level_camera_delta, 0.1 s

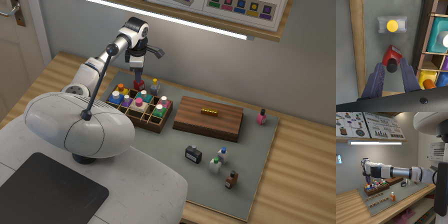R -96 1222 1266, -1 100 0, -6 0 -100, 28. Base. Camera 1303, 1 75 66, 100 -1 0

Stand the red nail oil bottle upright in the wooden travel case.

R500507500
